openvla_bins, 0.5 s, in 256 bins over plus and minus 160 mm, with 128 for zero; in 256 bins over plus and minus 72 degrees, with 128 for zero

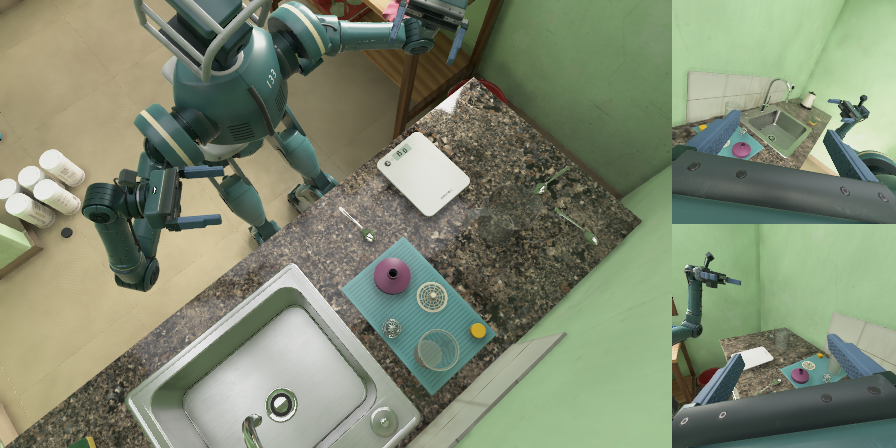R -227 -56 850, 99 -8 7, 11 79 -60, 110. L 170 -347 880, -33 92 -23, -94 -34 0, 110. Base. Camera 2074, -4 -33 -94

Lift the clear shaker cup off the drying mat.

205 181 127 135 129 140 255 128 128 128 128 128 128 255 128 128 128
